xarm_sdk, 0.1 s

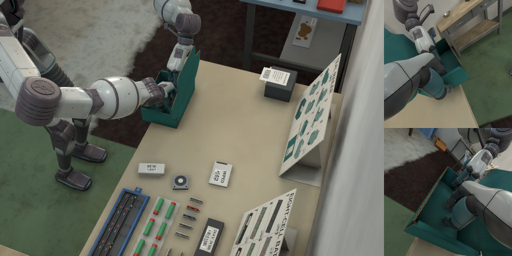R 638 -44 844, 15 4 -99, 1 100 4, 25, tips 21 35 153, 30 81 155, 6 81 155. L 622 100 858, 1 -1 -100, -2 100 -1, 3, tips 22 -49 150, 28 -72 154, 5 -73 153. Base. Camera 1212 -1197 2352, -23 57 -79, 94 34 -3
right.set_servo_cartesian([638.4, -43.7, 844.4, 177.7, 8.7, 179.3])
right.set_gripper_position(181)
right.move_thumb(20.7, 35.4, 152.8)
right.move_index(30.1, 81.2, 154.7)
right.move_middle(5.7, 80.9, 154.6)
left.set_servo_cartesian([621.8, 100.1, 858.1, -179.6, 0.7, -178.6])
left.set_gripper_position(22)
left.move_thumb(21.6, -49.3, 150.2)
left.move_index(28.3, -72.3, 153.7)
left.move_middle(5.2, -73.3, 152.9)
base.move(0.0, 0.0, 0.0)

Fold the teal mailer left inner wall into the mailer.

right.set_servo_cartesian([639.1, -48.1, 826.4, 176.9, 8.2, 179.4])
right.set_gripper_position(326)
right.move_thumb(22.3, 14.8, 155.2)
right.move_index(29.1, 81.3, 154.8)
right.move_middle(5.6, 81.1, 154.6)
left.set_servo_cartesian([624.1, 100.0, 848.3, -180.1, 0.3, -178.6])
left.set_gripper_position(0)
left.move_thumb(22.6, -59.3, 147.2)
left.move_index(29.3, -65.3, 151.7)
left.move_middle(6.2, -70.3, 151.9)
base.move(0.0, -0.1, 0.0)
